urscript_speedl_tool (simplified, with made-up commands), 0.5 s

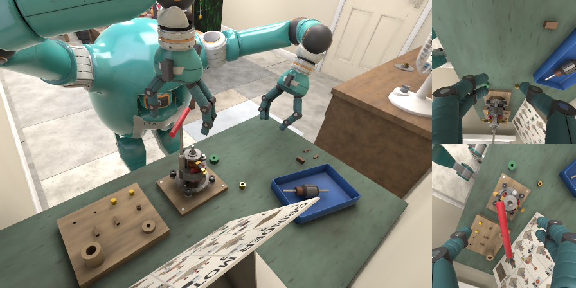R -55 287 416, 1 100 0, 94 -1 -33, 103, tips 0 -61 146, 12 59 147, -12 59 147. L 198 395 588, -32 91 -27, 64 0 -77, 49, tips 0 34 146, 12 -33 147, -12 -33 147. Base. Camera 526, 4 65 76, 100 -7 0

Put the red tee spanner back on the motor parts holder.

right: speedl(in_tool([-0.005, -0.009, 0.001, 0.01, 0.00, -1.84]), a=5)
right: rq_move(40)
right: set_thumb([0.000, 0.000, 0.000])
right: set_index([0.000, 0.000, 0.000])
right: set_middle([0.000, 0.000, 0.000])
left: speedl(in_tool([0.000, 0.000, 0.000, 0.00, 0.00, 0.00]), a=5)
left: rq_move(154)
left: set_thumb([0.000, 0.000, 0.000])
left: set_index([0.000, 0.000, 0.000])
left: set_middle([0.000, 0.000, 0.000])
set_base([0.000, 0.000, 0.000])
